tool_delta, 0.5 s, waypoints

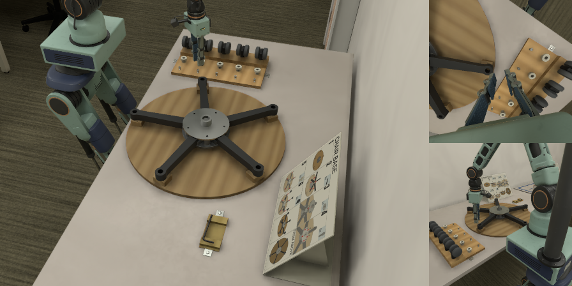R -48 994 1487, 3 100 1, -48 1 88, 26. Base. Camera 1116, 1 70 71, 100 -1 0

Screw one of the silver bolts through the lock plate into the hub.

R474566565499503465500 B500500500
